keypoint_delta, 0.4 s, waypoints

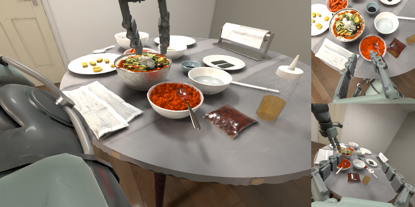R 246 -29 119, -26 7 96, 95 -15 26, 116. L -11 89 334, 11 87 49, 99 -6 -12, 40. Camera 304, 0 58 81, 100 0 0

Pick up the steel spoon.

R500500500500500499500500500 L618578431467524468466517442
